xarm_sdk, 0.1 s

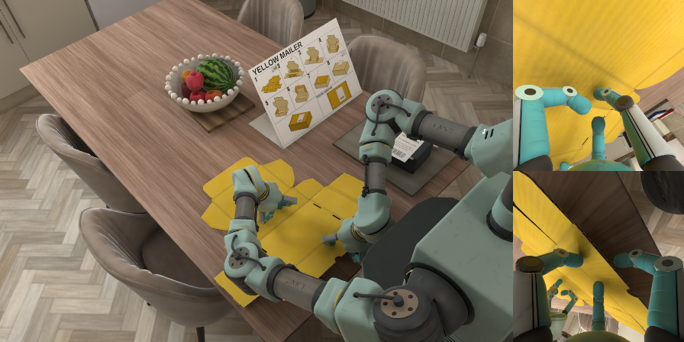R 351 -15 43, 39 -7 -92, -31 93 -20, 48, tips 0 -32 133, 28 16 133, -28 16 132. L 586 11 17, 1 -44 -90, 94 -30 16, 10, tips 0 -1 146, 17 -10 109, -16 -10 108. Base. Camera -47 526 1127, 54 -38 -75, -66 -75 -9
right.set_servo_cartesian([351.1, -15.5, 43.1, -167.9, 20.2, -157.5])
right.set_gripper_position(288)
right.move_thumb(0.0, -32.1, 132.9)
right.move_index(27.7, 16.4, 133.0)
right.move_middle(-27.6, 16.0, 132.4)
left.set_servo_cartesian([585.6, 11.5, 17.2, 169.8, 24.0, 68.0])
left.set_gripper_position(59)
left.move_thumb(0.0, -0.6, 145.6)
left.move_index(16.7, -9.6, 108.5)
left.move_middle(-16.3, -9.6, 107.9)
base.move(0.0, 0.0, 0.0)

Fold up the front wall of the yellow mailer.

right.set_servo_cartesian([367.6, -16.5, 37.9, -168.0, 20.1, -157.4])
right.set_gripper_position(289)
right.move_thumb(0.0, -32.1, 133.7)
right.move_index(28.4, 17.0, 133.6)
right.move_middle(-27.7, 15.9, 132.3)
left.set_servo_cartesian([582.4, 12.4, 11.7, 170.7, 23.4, 68.4])
left.set_gripper_position(123)
left.move_thumb(0.0, 16.5, 153.7)
left.move_index(16.2, -10.0, 107.9)
left.move_middle(-16.3, -9.7, 107.8)
base.move(0.2, 0.3, 0.0)
